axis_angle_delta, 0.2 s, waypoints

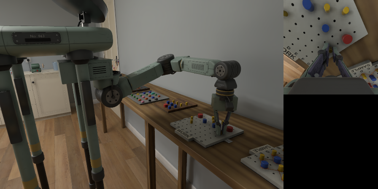R 577 -373 37, 0 0 -100, 78 -63 0, 9. Base. Camera 6 -788 383, 44 86 -28, 88 -46 -4

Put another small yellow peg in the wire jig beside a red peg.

position: 0.0 0.0 0.0; rotation: -0.02 -0.24 0.97 0.6; gripper: 2.0
base: 0.0 0.0 0.0
